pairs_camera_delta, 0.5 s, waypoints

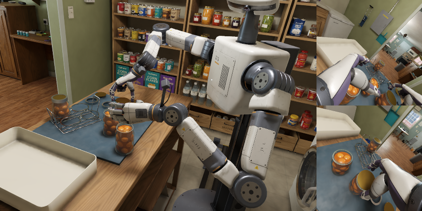R -175 -33 1109, -10 93 34, -99 -9 -6, 79, tips 15 -1 124, 24 93 126, 6 94 126, -10 41 65, -22 39 59. L -128 -6 866, -48 -19 85, 87 -16 46, 95, tips 15 9 124, 21 -101 126, 4 -102 126, -13 -103 122, -28 -101 104. Base. Camera 623, 8 -89 -45

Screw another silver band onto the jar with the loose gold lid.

R: position x=+2 y=-24 z=+17 rotation rx=+2.1 ry=-2.2 rz=-1.4 grip=+8 thumb thumb_x=+0 thumb_y=-4 thumb_z=+0 index index_x=+0 index_y=+5 index_z=+0 middle middle_x=+0 middle_y=+4 middle_z=+0 ring ring_x=+0 ring_y=-1 ring_z=+0 little little_x=+0 little_y=+0 little_z=+0 | L: position x=+0 y=+0 z=+0 grip=-1 thumb thumb_x=+0 thumb_y=+0 thumb_z=+0 index index_x=+0 index_y=-1 index_z=+0 middle middle_x=+0 middle_y=+0 middle_z=+0 ring ring_x=+0 ring_y=+0 ring_z=+0 little little_x=+0 little_y=+0 little_z=+0
